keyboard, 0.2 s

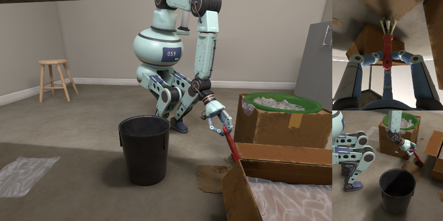R 266 367 732, 39 71 -58, 92 -35 19, 18, tips 0 -19 145, 15 9 144, -13 7 144. Camera 618, 0 34 94, 100 1 0

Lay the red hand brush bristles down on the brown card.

> a6 f8 w9 x15
